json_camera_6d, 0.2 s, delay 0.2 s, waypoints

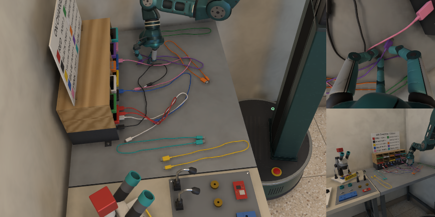R -63 -209 1496, -17 61 77, -36 -77 53, 25, tips 0 -16 153, 27 16 152, -13 8 152. Base. Camera 1058, -6 -62 -78
{"arm": {"position": [-0.063, -0.209, 1.496], "rotation": [-0.916, 0.194, -0.352, -0.365, -0.767, 0.528], "gripper": 0.025, "thumb": [0.000, -0.016, 0.153], "index": [0.027, 0.016, 0.152], "middle": [-0.013, 0.008, 0.152]}, "base": [0.000, 0.000, 0.000]}

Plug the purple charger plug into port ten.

{"arm": {"position": [-0.064, -0.214, 1.490], "rotation": [-0.913, 0.199, -0.356, -0.372, -0.764, 0.527], "gripper": 0.024, "thumb": [0.000, -0.016, 0.153], "index": [0.027, 0.016, 0.153], "middle": [-0.013, 0.008, 0.152]}, "base": [0.000, 0.000, -0.001]}
